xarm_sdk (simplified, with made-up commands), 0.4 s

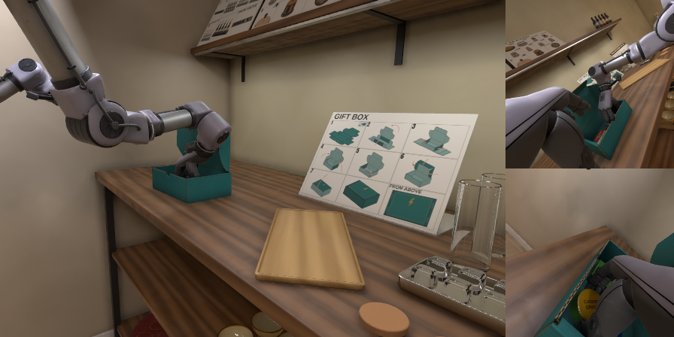R 523 -110 24, 0 5 -100, 14 99 5, 46, tips 15 15 124, 23 76 125, 5 77 125, -13 70 122, -33 70 109. L 395 140 208, 25 -36 -90, -51 74 -44, 96, tips 15 12 123, 26 -106 124, 5 -107 126, -16 -106 122, -40 -103 103. Base. Camera -159 -817 266, 81 55 -18, 56 -83 1
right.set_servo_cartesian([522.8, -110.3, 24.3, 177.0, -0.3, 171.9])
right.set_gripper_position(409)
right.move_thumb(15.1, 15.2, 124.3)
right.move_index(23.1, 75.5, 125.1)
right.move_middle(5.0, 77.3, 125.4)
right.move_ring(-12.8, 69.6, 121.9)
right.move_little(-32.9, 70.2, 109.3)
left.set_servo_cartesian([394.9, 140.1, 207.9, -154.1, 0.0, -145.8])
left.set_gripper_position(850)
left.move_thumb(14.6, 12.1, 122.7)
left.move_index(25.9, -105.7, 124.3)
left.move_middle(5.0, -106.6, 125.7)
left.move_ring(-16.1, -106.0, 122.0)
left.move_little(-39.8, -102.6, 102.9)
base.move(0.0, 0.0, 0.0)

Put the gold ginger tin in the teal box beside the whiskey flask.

right.set_servo_cartesian([522.8, -110.1, 23.2, 177.0, -0.1, 171.9])
right.set_gripper_position(287)
right.move_thumb(15.1, 17.7, 124.3)
right.move_index(23.1, 74.5, 125.1)
right.move_middle(5.0, 76.3, 125.4)
right.move_ring(-13.1, 69.3, 121.9)
right.move_little(-32.7, 70.1, 109.3)
left.set_servo_cartesian([395.0, 140.1, 207.9, -154.1, 0.0, -145.8])
left.move_thumb(14.7, 12.2, 122.7)
left.move_index(25.9, -105.8, 124.7)
left.move_middle(5.0, -106.7, 125.7)
left.move_ring(-16.4, -106.6, 121.6)
left.move_little(-40.0, -102.7, 102.9)
base.move(0.0, 0.1, 0.0)
